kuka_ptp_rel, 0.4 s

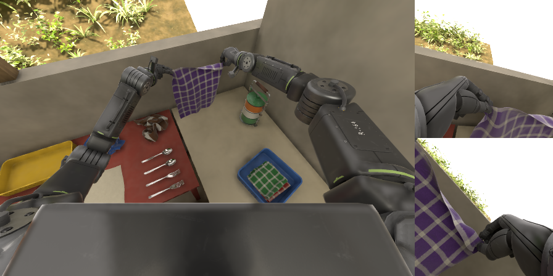R joints 79 19 -94 46 106 -6 -24, 786 -80 1169, 52 23 -82, 68 47 57, 0, tips 13 36 103, 20 45 105, 5 45 104, -8 36 47, -18 35 42. L joints 37 31 -30 97 21 -53 94, 675 165 1196, 52 -67 -54, -79 -61 0, 0, tips 13 -35 106, 21 -41 105, 6 -39 106, -8 -36 47, -18 -35 43. Torso joints 924. Base. Head 0 60. Camera 123 1 1577, 50 0 -87, 0 -100 0

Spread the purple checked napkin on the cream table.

R: PTP_REL {A1 -1.44, A2 -0.87, A3 3.51, A4 -1.53, A5 0.49, A6 -0.71, A7 -3.40}
L: PTP_REL {A1 0.54, A2 -0.10, A3 -0.02, A4 -0.94, A5 0.47, A6 0.37, A7 -0.51}
L: GRIP(0.4)
